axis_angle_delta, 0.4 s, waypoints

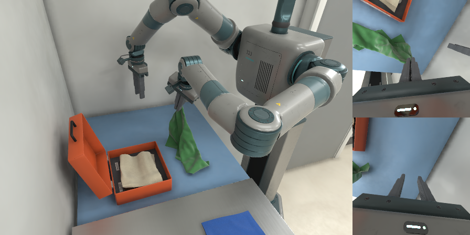R 513 -378 168, 0 0 -100, 5 -100 0, 44. L 440 -117 211, -9 -44 -89, 39 -84 38, 3. Base. Camera 883 617 749, -42 -71 -57, -87 50 2

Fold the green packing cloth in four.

right position: 0.0 0.0 0.0; rotation: -0.02 -0.17 -0.99 0.9
left position: -2.5 -3.4 -4.0; rotation: 0.13 -0.45 -0.88 9.3; gripper: 0.0
base: 0.0 0.0 0.0
